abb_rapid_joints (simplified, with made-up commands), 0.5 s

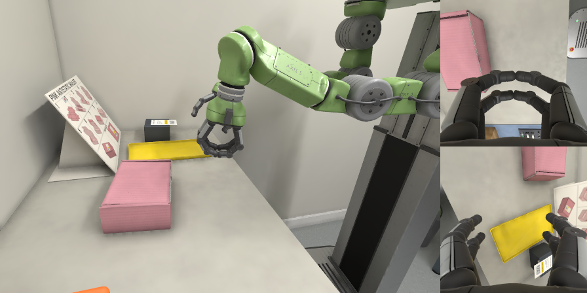R joints -3 -12 81 44 40 -102 38, 626 -135 165, 45 16 -88, 89 -7 44, 109, tips 18 -62 147, 18 63 147, -18 63 147, -18 -63 147. L joints -4 23 49 40 54 -132 49, 648 134 160, 13 -10 -99, -99 8 -14, 0, tips 19 9 130, 18 -4 130, -18 -6 130, -18 7 130. Torso joints 759. Base. Camera 749 672 410, -19 -90 -39, -98 17 7
T_ROB_R: MoveAbsJ [-2.8,-12.3,81.1,43.7,40.0,-102.4,37.9], v10, fine, tool0;
T_ROB_R: g_MoveTo 109.1;
T_ROB_R: Set_thumb [18.4,-61.8,146.6];
T_ROB_R: Set_index [18.4,63.3,147.0];
T_ROB_R: Set_middle [-18.4,62.6,146.8];
T_ROB_R: Set_ring [-18.4,-63.1,146.8];
T_ROB_L: MoveAbsJ [-4.2,23.4,49.4,39.9,53.7,-132.2,49.2], v10, fine, tool0;
T_ROB_L: g_MoveTo 0.0;
T_ROB_L: Set_thumb [18.7,8.7,130.3];
T_ROB_L: Set_index [18.4,-4.3,130.3];
T_ROB_L: Set_middle [-18.4,-6.3,130.0];
T_ROB_L: Set_ring [-18.4,6.6,130.0];
Set_torso [758.6];
Set_base [0.0,0.0,0.0];

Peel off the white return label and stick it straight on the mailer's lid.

T_ROB_R: MoveAbsJ [10.7,-17.9,73.4,55.2,37.7,-82.3,13.6], v300, fine, tool0;
T_ROB_R: g_MoveTo 80.4;
T_ROB_R: Set_thumb [18.4,-50.2,146.7];
T_ROB_R: Set_index [18.4,43.0,147.0];
T_ROB_R: Set_middle [-18.4,41.1,146.8];
T_ROB_R: Set_ring [-18.4,-41.6,146.8];
T_ROB_L: MoveAbsJ [-4.3,23.5,49.3,39.8,53.6,-132.1,49.2], v10, fine, tool0;
T_ROB_L: Set_thumb [18.7,7.4,129.5];
T_ROB_L: Set_index [18.4,-1.8,128.7];
T_ROB_L: Set_middle [-18.4,-4.1,128.7];
T_ROB_L: Set_ring [-18.4,4.4,128.7];
Set_base [-0.1,0.0,0.0];
